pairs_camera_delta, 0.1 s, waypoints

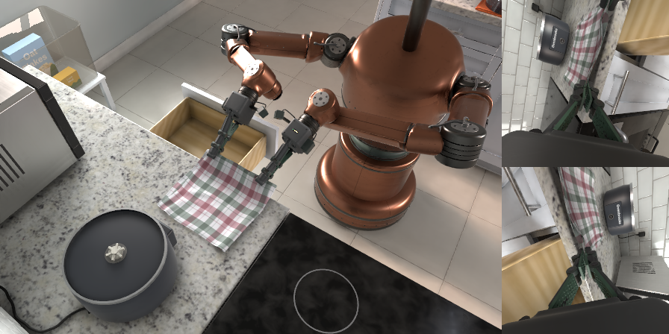R -107 -42 1128, -50 86 -8, -27 -24 -93, 2. L 34 32 1069, -64 77 -1, 27 24 93, 2. Camera 1817, -1 -61 -79

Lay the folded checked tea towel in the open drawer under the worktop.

R: position x=-25 y=-66 z=-29 rotation rx=+4.7 ry=+2.6 rz=-2.1 grip=-2 | L: position x=-25 y=-65 z=-30 rotation rx=+5.2 ry=+3.0 rz=-0.1 grip=-2
